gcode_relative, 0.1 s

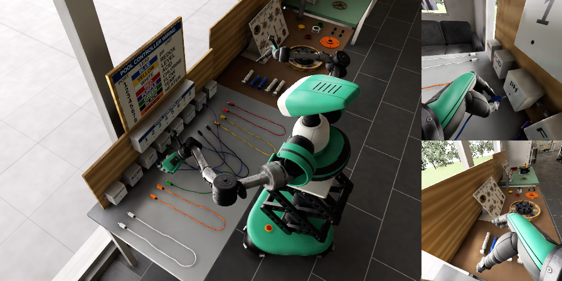R 494 -399 264, 70 1 -71, 1 -100 0, 96, tips 15 -12 123, 21 106 124, 4 106 125, -13 107 122, -28 104 102. L 638 390 64, 63 -1 -77, 1 -100 1, 3, tips 16 -33 125, 16 -57 126, 7 -45 64, -10 -43 57, -22 -41 52. Base. Camera -14 975 1353, 32 -52 -79, -85 -53 0

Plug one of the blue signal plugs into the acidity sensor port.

T2 G91 G1 X1.5 Y0.4 Z0.9 A0.1 B0.7 C-0.1 S0.0
